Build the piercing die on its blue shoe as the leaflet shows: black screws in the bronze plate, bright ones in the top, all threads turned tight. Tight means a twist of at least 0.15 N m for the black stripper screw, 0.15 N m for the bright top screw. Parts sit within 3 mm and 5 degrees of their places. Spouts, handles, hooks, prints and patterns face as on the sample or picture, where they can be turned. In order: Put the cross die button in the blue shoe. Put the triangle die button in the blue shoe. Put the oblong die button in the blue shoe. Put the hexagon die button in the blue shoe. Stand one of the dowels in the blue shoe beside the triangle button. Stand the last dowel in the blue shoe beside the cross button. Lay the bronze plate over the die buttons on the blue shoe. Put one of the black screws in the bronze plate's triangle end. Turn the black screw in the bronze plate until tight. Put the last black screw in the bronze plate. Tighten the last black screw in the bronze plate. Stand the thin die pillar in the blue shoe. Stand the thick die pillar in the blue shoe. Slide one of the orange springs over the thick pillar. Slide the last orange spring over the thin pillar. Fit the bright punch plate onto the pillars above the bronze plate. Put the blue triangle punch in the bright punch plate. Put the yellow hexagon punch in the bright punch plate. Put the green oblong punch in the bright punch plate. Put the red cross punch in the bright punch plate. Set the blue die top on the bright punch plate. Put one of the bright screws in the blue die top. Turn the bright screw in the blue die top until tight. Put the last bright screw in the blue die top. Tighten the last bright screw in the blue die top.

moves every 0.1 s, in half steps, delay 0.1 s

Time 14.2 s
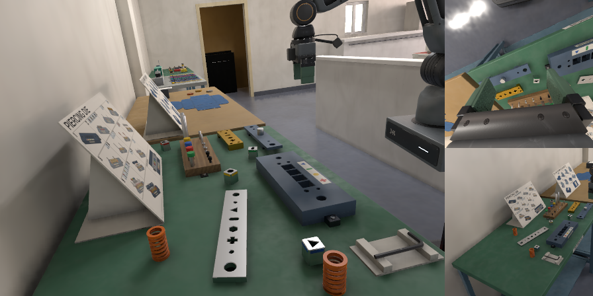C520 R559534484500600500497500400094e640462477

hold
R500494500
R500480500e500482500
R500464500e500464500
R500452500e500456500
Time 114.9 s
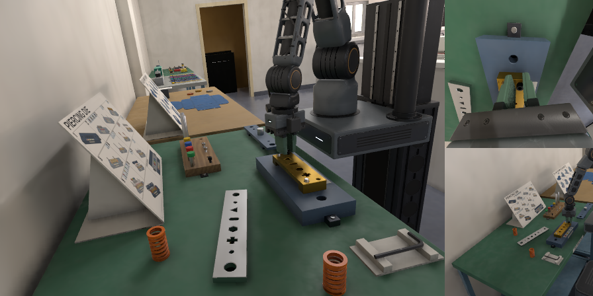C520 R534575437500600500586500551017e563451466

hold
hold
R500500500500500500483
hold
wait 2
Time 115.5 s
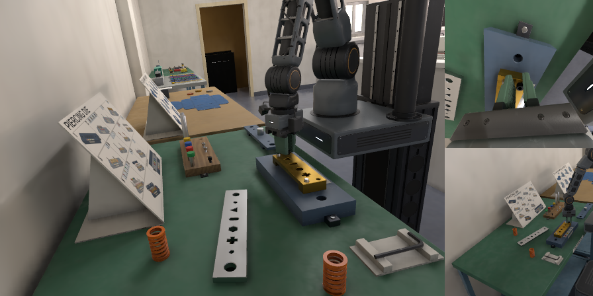C520 R534575437500600500580500560016e563451466

hold
hold
R500500500500508500500
R504500501500550500500
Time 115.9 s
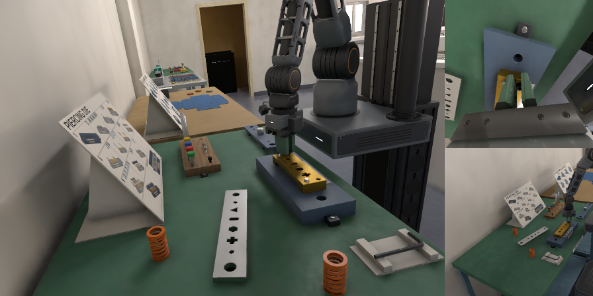C520 R534575437500600500581500558012e563451466

R507500501500594500500
R510500502500614500500
R508500500500618500500
R509500497500618500500
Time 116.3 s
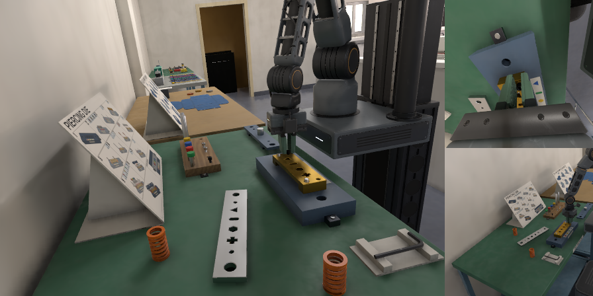C520 R535575437500600500600500495012e564451466

R509500494500618500500
R507500493500618500500
R506500492500618500500
R504500490500620500500
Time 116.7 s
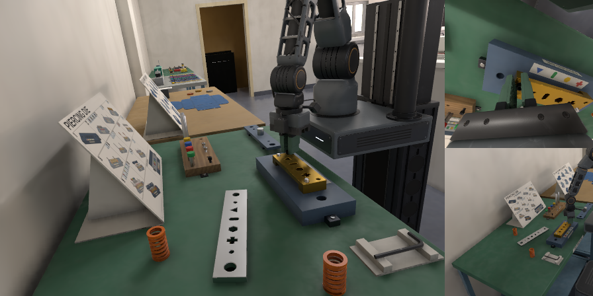C520 R537575436500600501560500420012e564451466

R502500490500618500500
R500500489500618500500
R499500490500618500500
R496500490500618500500
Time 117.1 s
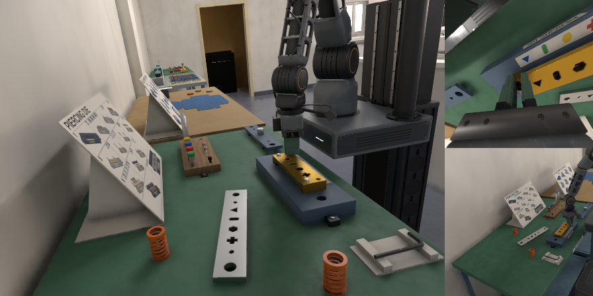C520 R538575434500600500466501406012e565451464

R494500491500618500500
R492500494500618500500
R490500496500620500500
R489500497500618500500
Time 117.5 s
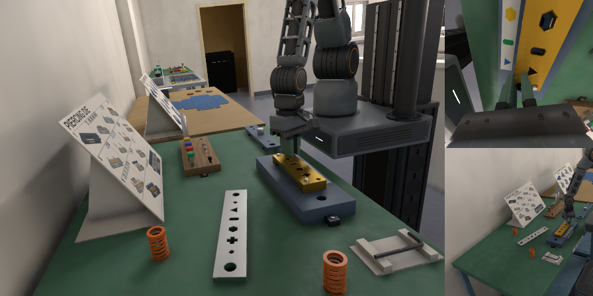C520 R536575433500600500410500457012e564452464

R490500498500610500510
R494500500500568500505
R497500500500526500500
hold
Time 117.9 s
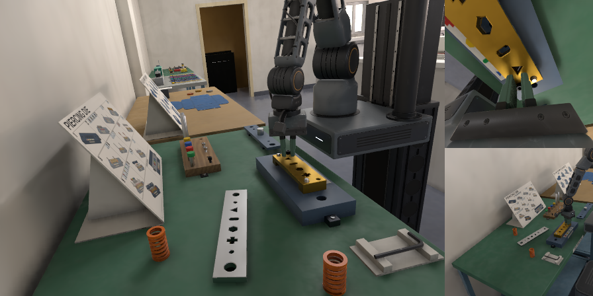C520 R535575432500600500402500520017e563452463

R501500501500492500500
R504500501500450500500
R508500500500406500500
R510500502500384500500
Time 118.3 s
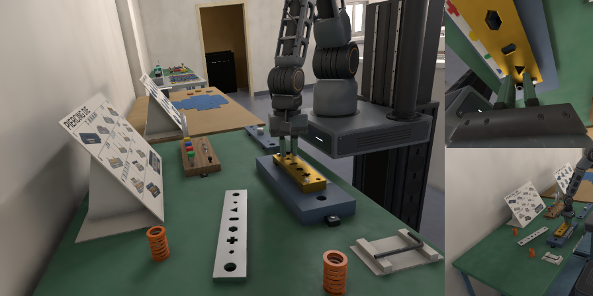C520 R535575432500600500400500495017e563452463

R510500504500382500500
R508500506500382500500
R507500507500380500500
R504500510500382500500
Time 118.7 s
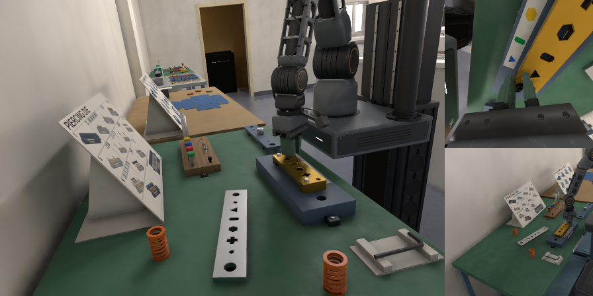C520 R537575433500600500441500419017e564451464

R501500510500382500500
R498498510500380500500
R498500510500382500500
R497500508500384500500
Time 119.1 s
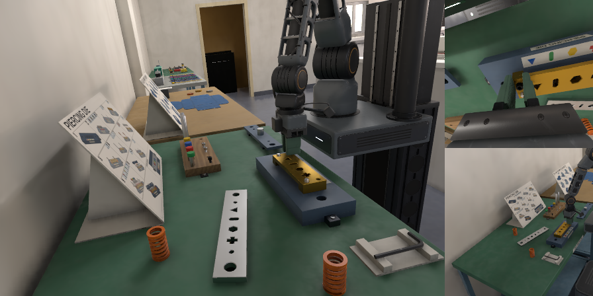C520 R537575435500600500525500403017e565451465

R494500508500382500500
R493500507500382500500
R491500506500382500500
R490500504500380500500
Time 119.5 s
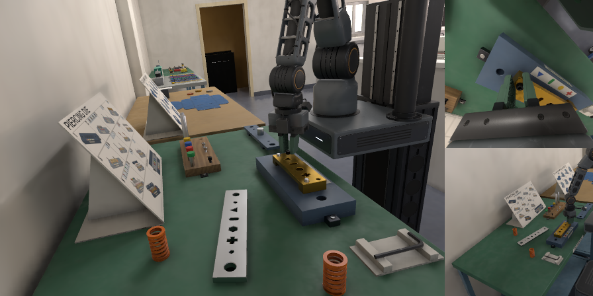C520 R536575437500600500595500468017e564451466

R490500501500382500500
R490500498501382501500
R492500497501390501483
R494500497500430500500
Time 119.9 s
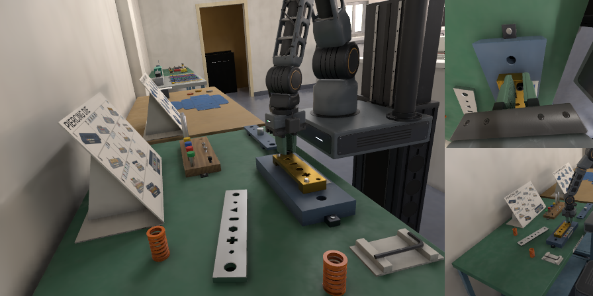C520 R534575437500600501586500551017e563451466

hold
hold
hold
hold
R500500500500508500500
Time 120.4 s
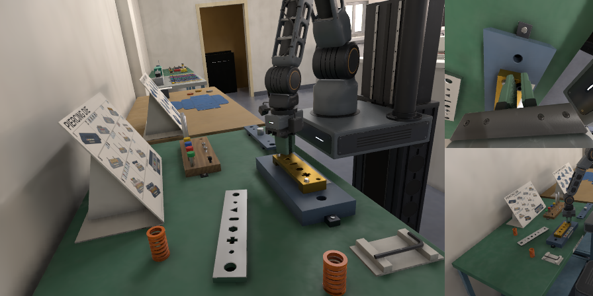C520 R534575437500600500580500560012e563451465

R504500501500548500500
R507500501500594500500
R510500502500614500500
R510500499500616500500
